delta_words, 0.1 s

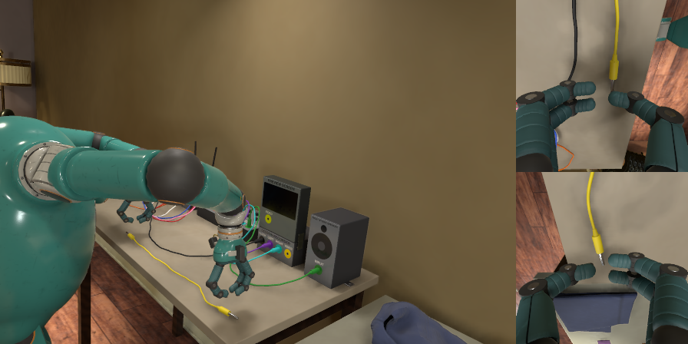R -22 502 854, 8 99 -10, 73 1 68, 14, tips 0 -16 129, 12 15 130, -12 15 131. L -385 501 1282, -9 99 11, -80 -1 -60, 14, tips 0 16 130, 12 -15 131, -12 -15 131. Base. Camera 554, 2 22 98, 100 -9 0

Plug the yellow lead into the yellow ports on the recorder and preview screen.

R left 1 down 7 near 8 tipaway 1 cw 1 close 1t500500500i500499500m500499500 L left 1 down 8 near 7 ccw 1 open 1t500500500i500501500m500500500
